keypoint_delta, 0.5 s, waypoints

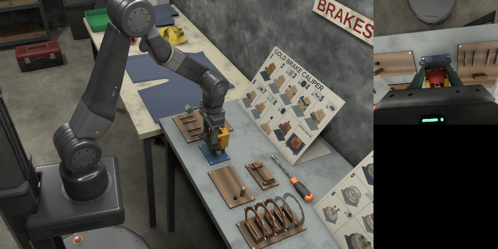R 106 866 931, 0 100 0, -39 0 92, 55. Base. Camera 970, 2 66 75, 100 -2 0

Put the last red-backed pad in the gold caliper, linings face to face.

R502501501505500489495500511
